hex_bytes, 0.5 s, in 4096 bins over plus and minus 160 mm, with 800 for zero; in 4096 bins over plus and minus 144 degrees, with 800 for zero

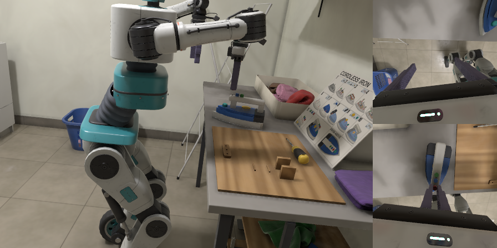R 229 297 1254, 0 100 -1, -24 0 -97, 14. L 65 240 1529, 0 100 0, 13 0 -99, 128. Base. Camera 451, 4 36 93, 100 -10 0

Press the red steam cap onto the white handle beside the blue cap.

7FB7FF8C2800800800FFF800800800800800800000800800800
